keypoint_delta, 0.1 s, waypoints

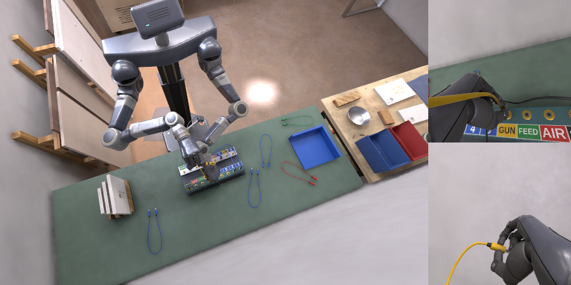R -32 782 182, 43 56 -71, 24 -82 -51, 2, tips 18 34 106, 20 56 108, 6 45 63, -10 43 56, -22 42 51. L -13 1156 191, -13 97 -22, -71 6 70, 0, tips 16 -36 124, 16 -55 126, 6 -43 72, -10 -41 64, -21 -39 58. Base. Camera 2131, 1 94 35, 100 -1 0

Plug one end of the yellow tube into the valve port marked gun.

R500501499502496499500503504t501508496i501493495m500499501r500500500l501499501 L500519501497500506504500499t498497500i500504499m500500499r500500499l500500499 B500500500
